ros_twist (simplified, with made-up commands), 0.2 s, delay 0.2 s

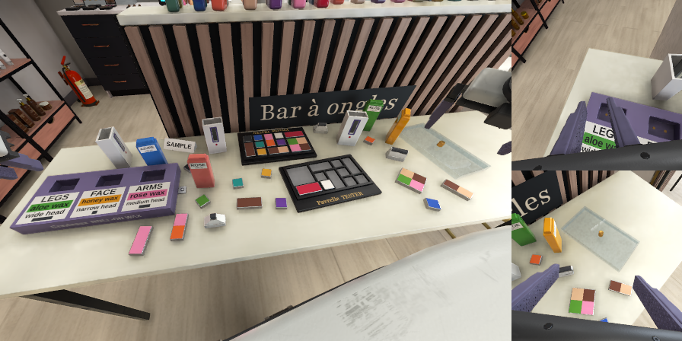R 304 -600 160, 25 -50 -83, -89 -45 0, 128. L 591 353 117, 60 12 -79, 20 -98 0, 35. Base. Camera 144 -28 430, 62 -24 -74, -35 -94 0

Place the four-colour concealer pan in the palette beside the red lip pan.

right_twist: {linear: {x: 0.015, y: 0.086, z: -0.104}, angular: {x: 0.09, y: -0.01, z: 0.03}}
right_gripper: {position: 0.082}
left_twist: {linear: {x: 0.000, y: 0.000, z: 0.000}, angular: {x: 0.00, y: 0.00, z: 0.00}}
left_gripper: {position: 0.035}
cmd_vel: {linear: {x: 0.000, y: 0.000}, angular: {z: 0.00}}
